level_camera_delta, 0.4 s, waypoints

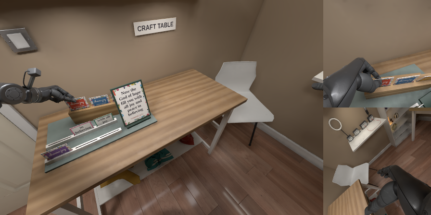R 395 185 229, -6 47 88, 89 42 -16, 96, tips 15 -12 123, 21 106 124, 4 106 125, -13 107 122, -28 104 102. L -434 380 485, 55 79 27, 47 -3 -88, 0, tips 15 -40 124, 17 -51 125, 6 -45 63, -10 -42 56, -22 -41 51. Base. Camera 537, -1 67 74, 100 2 0

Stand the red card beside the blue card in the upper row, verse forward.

R500500500500500500500 L500506501500500500501t501488496i502511496m500500500r500501501l500500500 B500500500
